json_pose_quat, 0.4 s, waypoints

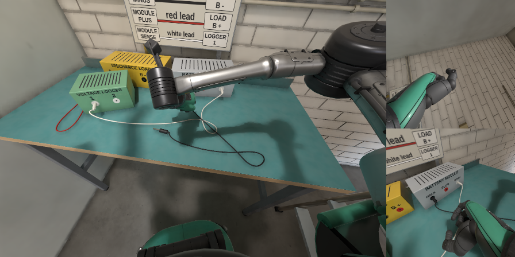R 538 -37 106, 56 34 -75, 36 -92 -15, 15, tips 17 26 106, 17 68 108, 6 44 74, -10 41 66, -22 39 59. L 332 164 746, 50 -70 51, -80 -60 -3, 0, tips 53 -88 73, 17 -80 125, 4 -87 125, -13 -88 121, -28 -92 108. Base. Head -12 40. Camera 157 -17 398, 63 -16 -76, -20 -98 4
{"right": {"position": [0.538, -0.037, 0.106], "rotation": [0.132, -0.925, -0.146, -0.326], "gripper": 0.015, "thumb": [0.017, 0.026, 0.106], "index": [0.017, 0.068, 0.108], "middle": [0.006, 0.044, 0.074], "ring": [-0.010, 0.041, 0.066], "little": [-0.022, 0.039, 0.059]}, "left": {"position": [0.332, 0.164, 0.746], "rotation": [0.383, 0.437, -0.234, 0.780], "gripper": 0.000, "thumb": [0.053, -0.088, 0.073], "index": [0.017, -0.080, 0.125], "middle": [0.004, -0.087, 0.125], "ring": [-0.013, -0.088, 0.121], "little": [-0.028, -0.092, 0.108]}, "base": [0.000, 0.000, 0.000], "head": [-0.207, 0.692]}

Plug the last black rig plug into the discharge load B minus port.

{"right": {"position": [0.487, -0.007, 0.087], "rotation": [0.096, -0.889, -0.384, -0.231], "little": [-0.021, 0.039, 0.059]}, "left": {"thumb": [0.052, -0.088, 0.073], "little": [-0.028, -0.093, 0.108]}}
